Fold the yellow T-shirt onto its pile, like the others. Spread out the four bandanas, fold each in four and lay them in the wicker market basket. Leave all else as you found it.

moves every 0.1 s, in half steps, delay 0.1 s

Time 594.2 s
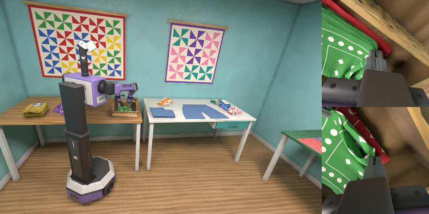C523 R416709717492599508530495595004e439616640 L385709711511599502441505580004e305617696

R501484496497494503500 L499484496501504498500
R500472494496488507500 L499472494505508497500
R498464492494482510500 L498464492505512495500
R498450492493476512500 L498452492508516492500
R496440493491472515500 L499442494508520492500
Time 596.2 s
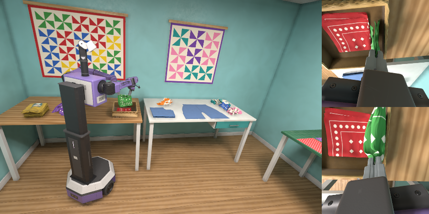C523 R413670729470595498458488590004e431604646 L382670723528595510506488599004e288595699

hold
hold
hold
hold
hold
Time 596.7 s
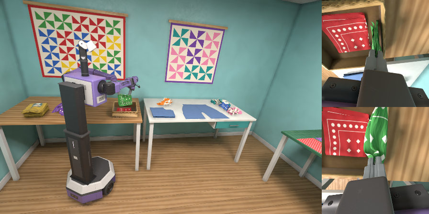C523 R413669730469595499456487589004e429605648 L382669724528595510508487599004e287595699

hold
hold
hold
hold
R500506500 L500506500
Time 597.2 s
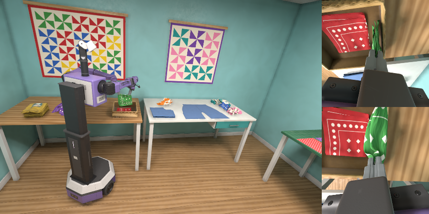C523 R413669730469595499456487589004e429605648 L382669724528595510508487599004e287595699

R500512500500498500500 L500514500500502500500
R500522500 L500524500
R500530498500496498500 L500530500500504498500
R499538496500492498500 L501538498498508499500
R500542492499490496500 L502542491498510500500
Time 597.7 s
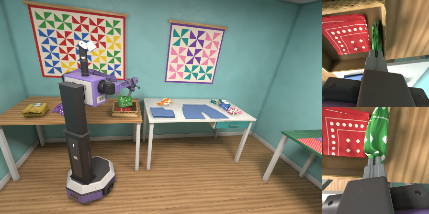C523 R413673730470595498455487588004e428607648 L382673724529595510509487599004e288597700

R503534479499488494500 L504536476499512502500
R507522463499488494500 L507522461499512504500
R512512450500488494500 L508514450500512506500
R510510444501488496500 L511510448500512506500
R509514446503488495500 L511514448500512506500
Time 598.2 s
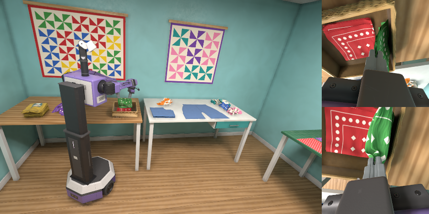C523 R414679724474596495447490584004e432607645 L383680717527596506518489598004e290600700

R508520450503486495500 L510520452500512506500
R509526454503486495500 L507526455500512506500
R510528456503486495500 L508530457500512506500
R510530456503488495500 L508530457500512506500
R508530457501488496500 L508532457500514506500
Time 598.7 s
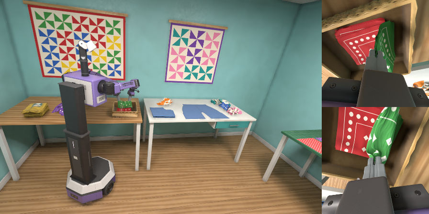C523 R416684713478598495438490578004e443605638 L385685707522597504528490596004e294601699

R508532459500488494500 L508532457501514506500
R506534459502488493500 L508534459501512506500
R507534461503488495500 L506534459501512506500
R508534459503488497500 L506534459501510506500
R508534459503488497500 L508532459503510505500
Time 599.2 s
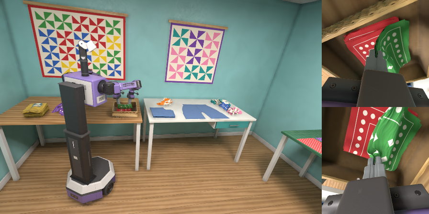C523 R418692704483598495431491572004e449606632 L387692698518598502537491592004e300603698

R508534459505490497500 L509534461503510505500
R507534461505490497500 L509534461503510505500
R507534461505490497500 L507536463503510503500
R507536461505490497500 L507534463503510503500
R505536464505490497500 L507536463503510503500
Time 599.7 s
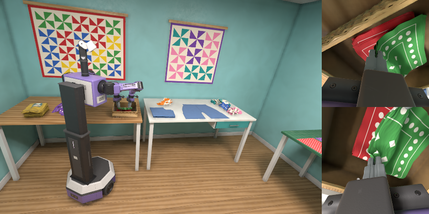C523 R419699695486599498426491566004e454607627 L389700689515599504545490589004e306606696

R507536463505490497500 L507536463503510505500
R507536463505490497500 L507536463505510505500
R508532467506492499500 L506532467505508505500
R506528474506492500500 L503528472505508503500
R503522481504492501500 L501522479504506501500
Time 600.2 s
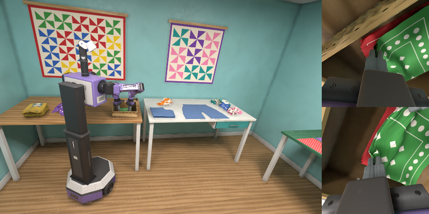C523 R421708687488599502421489560004e458610621 L390708681511599506551489585004e314610693

R502516485 L502516485504506499500
R500508492
R501504496
hold
hold
R500506498504496499500 L499504496501502504500
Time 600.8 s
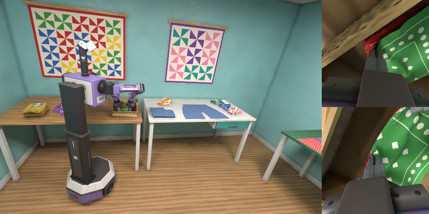C523 R421710685487599502419488558004e459611619 L391710679512599508554487583004e315611692

R501512498506494499500 L499508494501504506500
hold
hold
hold
hold
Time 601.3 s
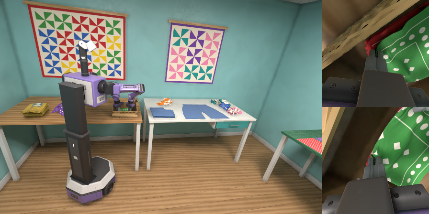C523 R422711685488599505418487556004e459611619 L391711678509599508555488582004e317611691

R498500500500500498520 L500498500500500500520
R500498500 L500496500
R500496500
R500494500 L500496500
L500496500
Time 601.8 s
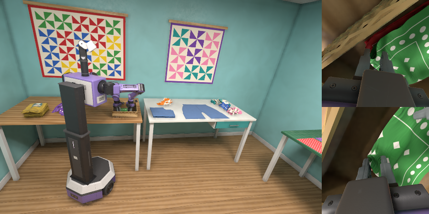C523 R422711685489599504418488556024e459611619 L390711678509599508555488582024e317611691

hold
hold
hold
R507496496500500502500 L497498495
R514494490 L490494486
R523488484 L484488477502500500500
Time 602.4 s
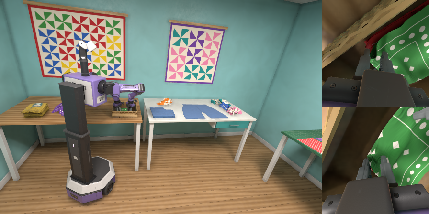C523 R422711684488599504418488556024e459611619 L390710678509599508555488582024e317611691

R528480479501502504500 L480480472501500498500
R525462477 L484466469
R521448476 L489450472
R514436482 L495436479502500500500
R509432485 L496430484
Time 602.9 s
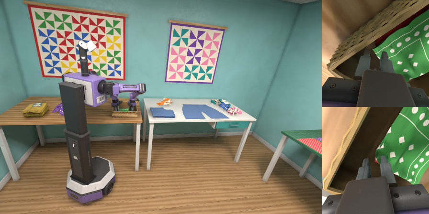C523 R427704680486599505419486556024e463607611 L387705673511599509555487582024e314606692

R506428490 L497428488
R504428493 L498428490
R504428493 L498428490
R505430495 L498430492
R503436495 L499438494
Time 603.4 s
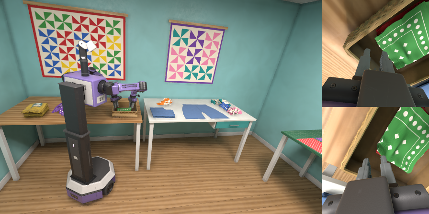C523 R429687678486599505419486556024e466599603 L386687670511599510555486582024e311594693

R501446496 L499446496
R501460498 L500458498
R502470500 L500468498
R500482500
L500492500
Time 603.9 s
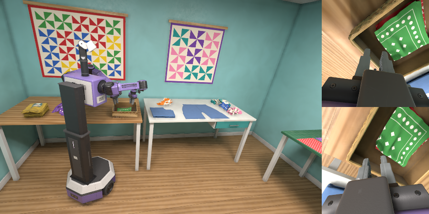C523 R429677677486599505419486556024e466596600 L386677669511599510555486582024e309589693

hold
hold
hold
hold
B496500507
B490500520
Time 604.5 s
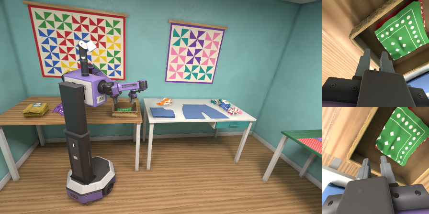C523 R429677677486599505419486556024e466596600 L386677669511599510555486582024e309589693

L498500499 B483499536
L493498498 B477499550
R494496500 B471498561
R496498501500498500500 B467498569
B464498575
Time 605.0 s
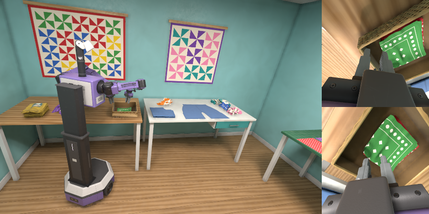C523 R410677681486599503411486542024e458596613 L369677666509599511541486590024e286589674

R500500498 L500500498 B463497576
R500500498 B463497577
B465498572
B469498564
B473498556
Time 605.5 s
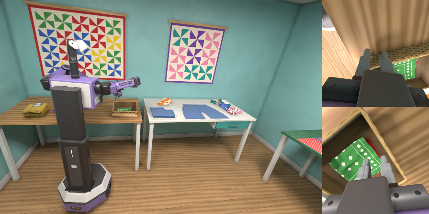C523 R381677681485599499403486519024e445596625 L345677656506599513518486597024e265589648

B479499545
R502502501 B486499529
R504500501 L503500503 B493499514
R505502503500502500500 L505500503
hold
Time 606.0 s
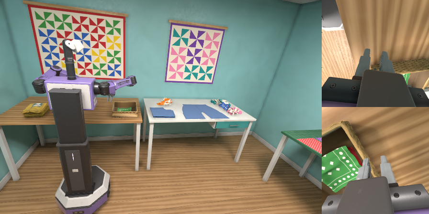C523 R365676677486599497401486505024e436596631 L332676648504599514504486599024e254589628

hold
L500500500
L498500499
R500498498
hold
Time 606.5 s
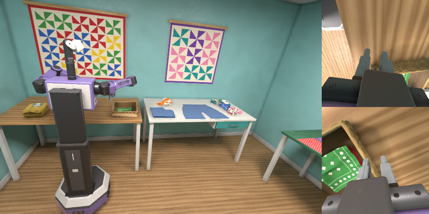C523 R365677678486599497401486506024e437596631 L333677648504599514504486599024e255589628

hold
R500500500500494500500 L494500500500502500500 B500500500
R500498498500490498500 L484500500
R499496496501482498500 L471500501500506500500
R499494496501476496500 L462500504498506500500
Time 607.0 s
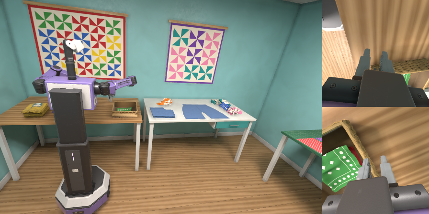C523 R365676678486599496401486502024e436596631 L331677648504599514505486599024e252588628

R499492496501466496500 L449502503499510502500
R501492496501460496500 L441504505499510502500
R500492494503456495500 L437506504499512502500
R500492494502456493500 L435508504498512500500
R500490494502456493500 L435508502499514502500
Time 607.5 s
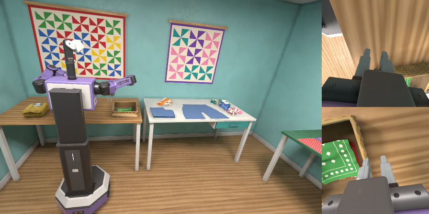C523 R365675677490599495403489478024e435594632 L321677649504599513512487598024e244587626

R502490493500456494500 L432510501499514502500
R502492493500456494500 L435510502499514502500
R502494493500456494500 L434512500499512502500
R502494493503456495500 L434512500499512502500
R502494491503456495500 L434514500499512502500
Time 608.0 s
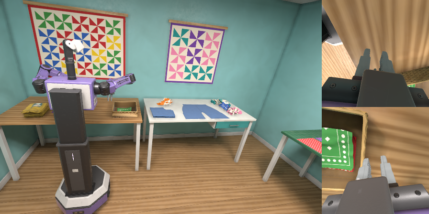C523 R366673675497600494416494447024e433591633 L307679650504599511522488597024e233587621

R504494491502456493500 L432514499499512502500
R502494493500456494503 L434514498499512502500
R502494493500456494500 L434514498498512500500
R502496493500456494500 L434516498498512500500
R502496491503456495500 L433516496499512502500
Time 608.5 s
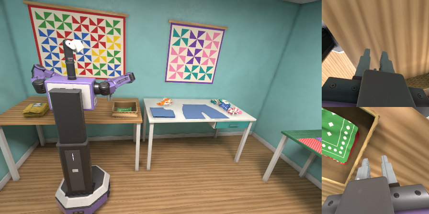C523 R366672674503600495438498421027e431588634 L292683650504599510531489594024e223587615

R502496491503458497500 L433516496500512502500
R502496491504458499500 L433518496500510502500
R504496493504456499500 L433520496500508502500
R504498493506456499500 L433522496500508502500
R502498491505456497500 L431524495499510502500
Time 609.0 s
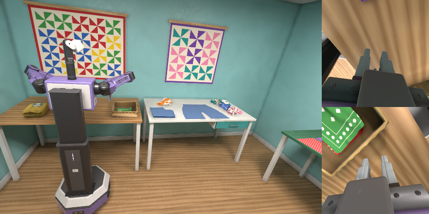C523 R367671672507600500467502405027e431586633 L277686649504599510539490591024e213588607

R502498491505456497500 L431526495499510502500
R501498489503456497500 L431528495501510504500
R503498489504456499500 L433532494501508504500
R501498487504456499500 L432532492500510502500
R503498487504456499500 L432534492500510502500
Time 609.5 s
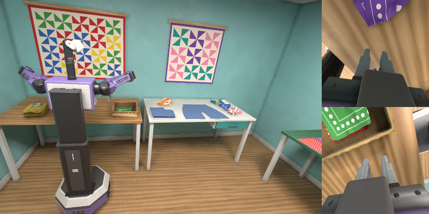C523 R367671670508600506501506400027e433585631 L262692648503600509546490588024e207590599

R503498487504456499500 L430534493500510502500
R501498487504456499500 L430538493500508502500
R501498489504458499500 L432538492499508502500
R501500489504462499500 L438534491499508502500
R501498489504468499500 L449528492500508502500
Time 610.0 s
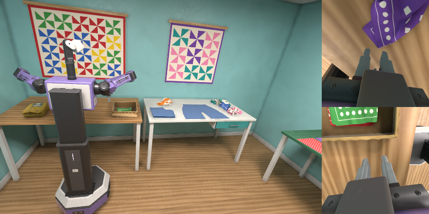C523 R368671667506599511534509407027e435584628 L246700646503600509552491585024e201593592

R502500491504474499500 L460522496
R502500493502482500500 L470516495500504502500
R501500496500490500500 L483510498
R500500498500496500500
R500500500
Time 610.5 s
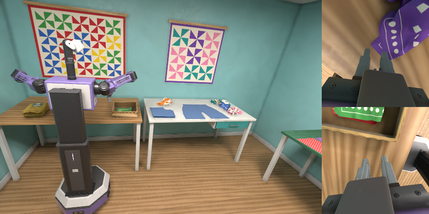C523 R368670665503599514552511415027e437584626 L238705645502600509556491582024e200595589

hold
hold
L498504499
L498508499500498498500
L496518499
L496524501501496496500
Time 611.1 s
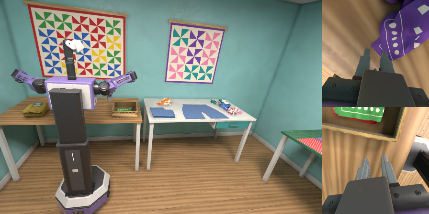C523 R368670665504599515552511415027e437584626 L237706645502600509556492582024e200596589

L496532501501496496500
L496534501500496494500
L498534500
L500530500499498496500
L500524502
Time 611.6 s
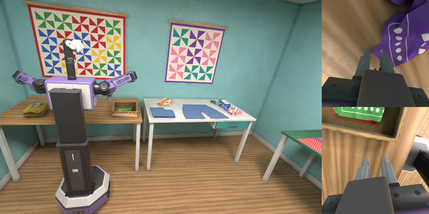C523 R368670665504599515552511415027e437584626 L237713645505599509553490584024e200599591

L500518502
hold
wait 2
L500500500
L500502500
hold
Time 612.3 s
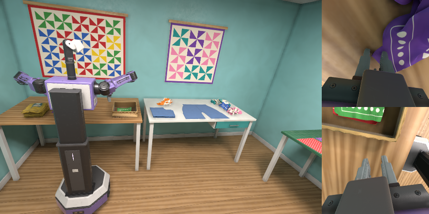C523 R368670665504599515552511415027e437584626 L237716646506599509553490584024e201601593

L500504500
L500504500
L500504500
L502504500
L502506500
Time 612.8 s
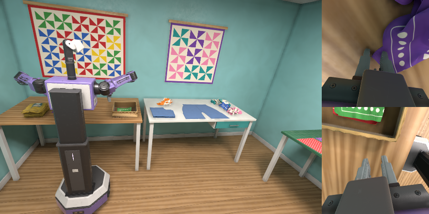C523 R368670665504599515552511415027e437584626 L237717646506599509553490584024e201602593

L502506501500500500496
L502506501502500500500
L503506505503500497495
L504504507
L504504509501500498493
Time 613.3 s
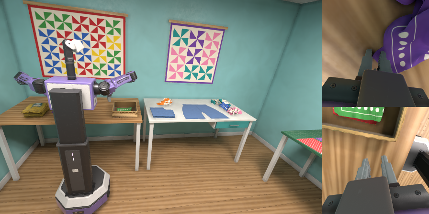C523 R368670665504599515552511415027e437584626 L237717645506599509553489584016e201602593

L504504509502500500495
L504502507499500502495
L504502509495500503494
L507502511491500504495
L503504505491500504500
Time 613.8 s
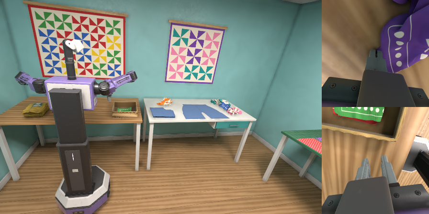C523 R368670665504599515552511415027e437584626 L238717647505600508553491584002e203602596

L503504503495500503495
hold
hold
hold
hold
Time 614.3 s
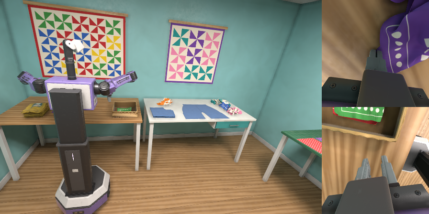C523 R368670665504599515552511415027e437584626 L238717648503600505553495585001e204602598

L500490500502500500500
L502478500
L505460503506500499500
L507442502508500498500
L512422507510500498500
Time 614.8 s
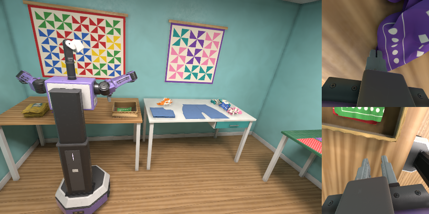C523 R368671666504599514552511415027e437584626 L239713648503600507553492585001e203600596

L517408508512502497500
L520400514514502498500
L523400517514504498500
L526400520514504498500
L529402524514506498500
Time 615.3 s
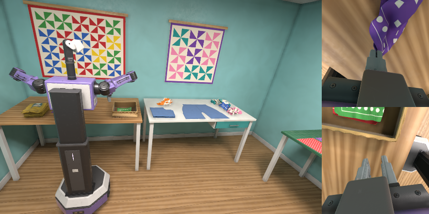C523 R368670665504599514552511415027e437584626 L243690651505598518554482582001e199590585

L532402527515506500500
L535404530515506500500
L536406534515506500500
L538408536514506498500
L540410537514506498500
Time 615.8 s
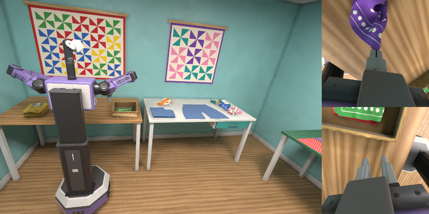C523 R368670665504599514552511415027e437584626 L250671657506596528558474578001e199585582

L543410539516506498500
L543410541516506500500
L546412542516506498500
L548412542516506498500
L548414542514506498500
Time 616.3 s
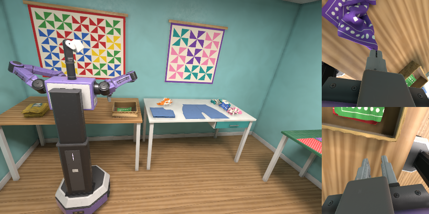C523 R368670665504599515552511415027e437584626 L260649667509592539561464571001e203576584

L550414541514506498500
L552416541512506499500
L554418540512508499500
L555418540512508499500
L558420541512510499500
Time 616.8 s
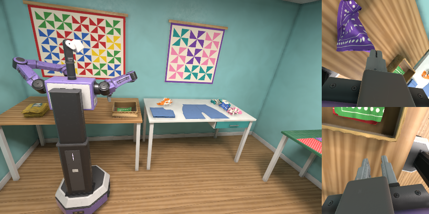C523 R368670665504599515552511415027e437584626 L270633675511588546564458565001e208570588

L560420541512508497500
L560424542512508497500
L563424544512508497500
L565428543510510499500
L567428543510510499500
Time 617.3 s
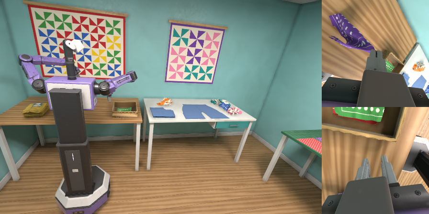C523 R368670665504599515552511415027e437584626 L284615684515584553567452557001e217564594

L567430545510508499500
L569432544512508497500
L570434546512508497500
L571436544512508497500
L564442541510508499500
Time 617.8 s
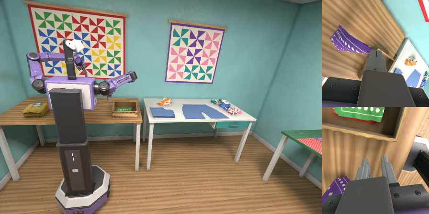C523 R368670665504599515552511415027e437584626 L299600694519580557570448549001e229559601

L554452536508506500500
L542464527508506498500
L532474519
L517484510
hold
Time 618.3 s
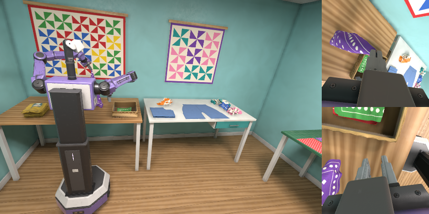C523 R368670665504599515552511415027e437584626 L310591701522576560571445543001e240558607

hold
hold
hold
hold
hold
